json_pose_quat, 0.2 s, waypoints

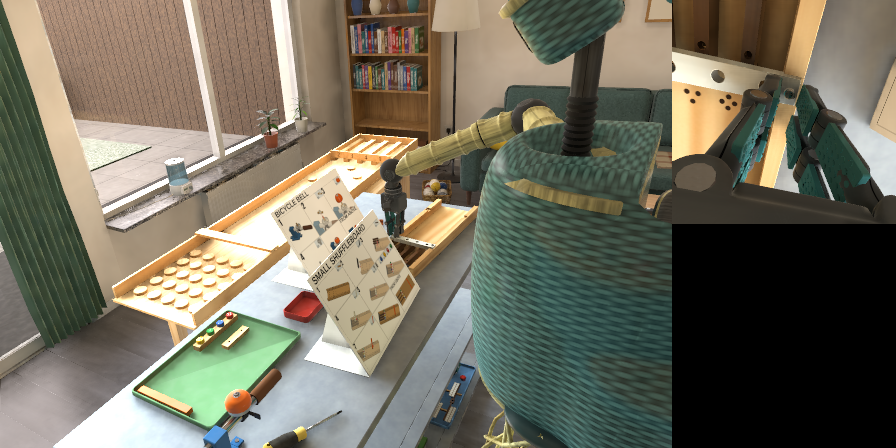R 723 -612 64, -2 -1 -100, 99 -12 -2, 17. Base. Camera -88 845 928, 53 -72 -44, -82 -56 -8
{"arm": {"position": [0.723, -0.612, 0.064], "rotation": [0.004, -0.747, -0.665, 0.008], "gripper": 0.017}, "base": [0.000, 0.000, 0.000]}

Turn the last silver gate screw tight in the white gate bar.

{"arm": {"position": [0.729, -0.612, 0.064], "rotation": [0.002, -0.582, -0.813, 0.009]}}
